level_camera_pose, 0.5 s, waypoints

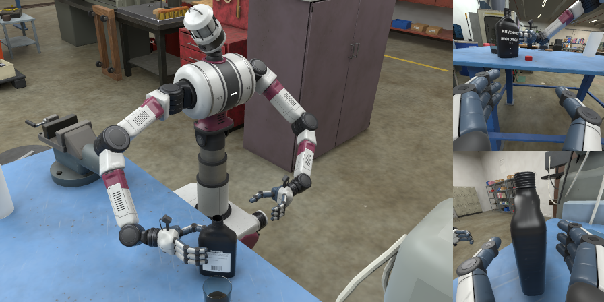R -55 881 937, 99 0 -12, -12 0 -99, 97, tips 0 -58 145, 23 57 147, 0 57 147, -23 57 147. L 159 988 1253, -73 0 -68, -68 0 73, 94, tips 0 57 145, 23 -55 147, 0 -55 147, -23 -55 147. Camera 1902, 1 51 86, 100 -1 0
R486720484599500488488500401097t500500500i500500500m500500500r500500500 L540747563427500432432500573094t500500500i500500500m500500500r500500500

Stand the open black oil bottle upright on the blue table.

R467711486599500488488500401100t500498500i500501500m500501500r500501500 L540747563427500432432500573095
